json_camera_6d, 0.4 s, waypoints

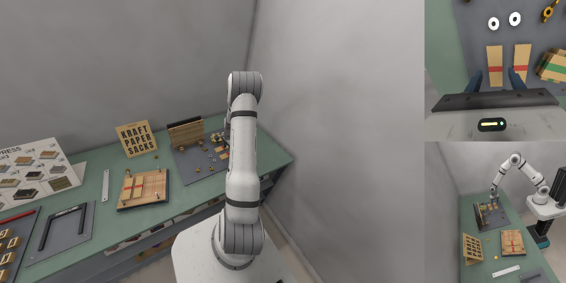R 103 56 945, 0 71 71, -50 -61 61, 58. Base. Camera 1644, 0 -70 -71
{"arm": {"position": [0.103, 0.056, 0.945], "rotation": [-0.866, 0.355, -0.352, -0.500, -0.611, 0.613], "gripper": 0.058}, "base": [0.000, 0.000, 0.000]}

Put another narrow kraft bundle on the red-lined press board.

{"arm": {"position": [0.113, 0.057, 0.953], "rotation": [-0.883, 0.335, -0.330, -0.470, -0.625, 0.623], "gripper": 0.058}, "base": [0.000, 0.000, 0.000]}
